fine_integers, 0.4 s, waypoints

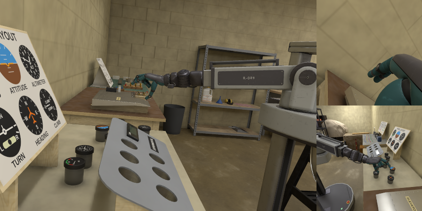R 499 -542 213, 42 -48 -77, 60 -49 64, 87, tips 15 -3 122, 24 98 121, 6 99 123, -8 31 78, -18 32 71. Base. Camera 1009 572 368, -48 -86 -18, -88 47 11
49892,-54158,21343,22456,10145,2617,8723,1518,-343,12206,2384,9816,12084,631,9944,12290,-838,3111,7825,-1818,3229,7068,0,0,0

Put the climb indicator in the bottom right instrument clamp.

51814,-47206,16787,19839,16584,-488,8713,1505,-355,12203,2387,9824,12065,610,9884,12291,-850,3097,7799,-1756,3245,7082,-2,-10,0
